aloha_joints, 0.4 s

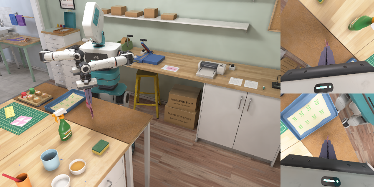R joints 103 18 -83 108 -76 97 53, 359 -22 1058, 0 0 -100, -61 79 0, 3. L joints 109 20 -103 69 -71 91 85, 550 123 1058, 0 0 -100, 61 -79 0, 3. Torso joints 385. Base. Camera 1646 790 1837, -83 -23 -50, -26 97 -2
[1.910, 0.354, -1.796, 1.211, -1.239, 1.590, 1.484, 0.02, 1.790, 0.318, -1.450, 1.878, -1.318, 1.686, 0.931, 0.02, 0.385, 0.000, 0.000, 0.000]

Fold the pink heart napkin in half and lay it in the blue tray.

[1.911, 0.355, -1.796, 1.215, -1.241, 1.588, 1.486, 0.04, 1.789, 0.319, -1.450, 1.877, -1.317, 1.688, 0.929, 0.04, 0.385, 0.000, 0.000, -0.242]
